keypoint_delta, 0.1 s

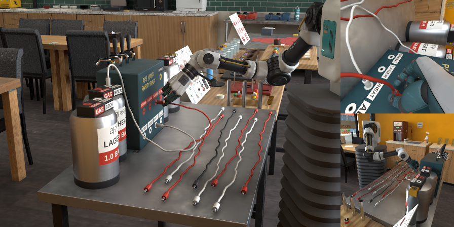R -18 483 1699, -63 72 30, -27 16 -95, 9, tips 15 30 124, 15 64 125, 6 44 71, -10 41 63, -22 39 57. Base. Camera 630, 0 30 95, 100 0 0

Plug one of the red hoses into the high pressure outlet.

R500500501497502493501499508t500505500i501494500m500499503r500499503l501500502
